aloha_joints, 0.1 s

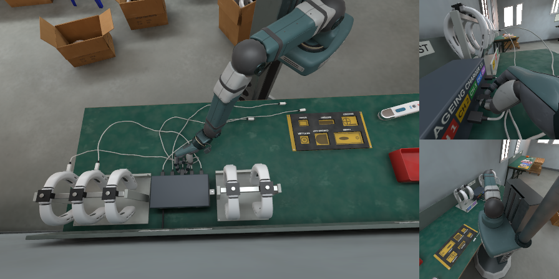R joints 100 77 86 -44 61, -26 -677 39, 42 -64 -64, -82 -58 5, 5, tips 16 33 124, 15 61 126, 7 45 63. Torso joints 716. Base. Camera 213 -713 989, -24 22 -94, 74 67 -3
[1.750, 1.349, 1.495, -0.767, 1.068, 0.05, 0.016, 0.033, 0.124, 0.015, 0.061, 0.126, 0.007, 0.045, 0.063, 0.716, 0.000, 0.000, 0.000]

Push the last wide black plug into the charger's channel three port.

[1.746, 1.354, 1.487, -0.770, 1.073, 0.00, 0.017, 0.043, 0.121, 0.017, 0.050, 0.122, 0.007, 0.045, 0.063, 0.716, 0.000, 0.000, 0.000]
